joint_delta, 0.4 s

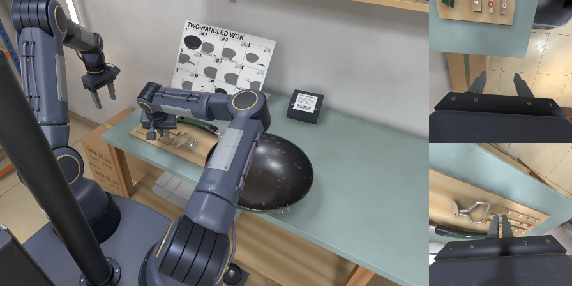R joints -14 78 57 84 -93 69 66, 453 201 53, 32 18 -93, -50 87 0, 7. L joints 5 30 -35 86 0 57 55, 446 468 103, -1 0 -100, -100 1 1, 61. Torso joints 527. Base. Camera -153 -374 746, 63 38 -67, 52 -85 0

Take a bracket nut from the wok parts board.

R582416544604520506486497 L453500498518491496547500 T499 B500500500
